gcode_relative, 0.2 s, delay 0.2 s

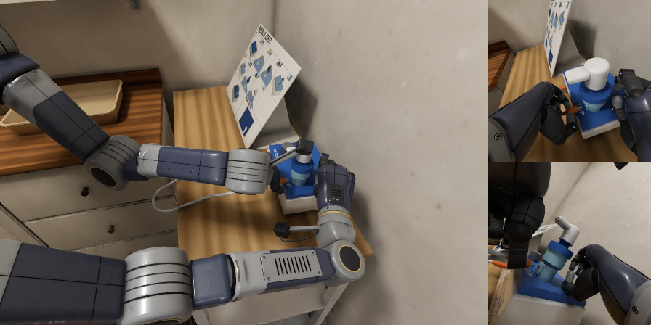R 685 -34 97, 39 75 -53, 30 44 85, 0, tips 20 41 99, 18 62 107, 6 43 74, -10 40 66, -22 39 60. L 583 -15 75, 42 -6 -90, -14 -99 0, 1, tips 17 -35 106, 18 -57 108, 7 -45 62, -10 -43 56, -22 -42 51. Base. Camera 369 -379 549, 24 68 -69, 94 -34 -2

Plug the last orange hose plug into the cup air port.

T1 G91 G1 X0.0 Y0.0 Z0.0 A0.0 B0.0 C0.0 S12.4
T2 G91 G1 X1.8 Y0.0 Z-1.0 A0.0 B0.0 C0.0 S0.0
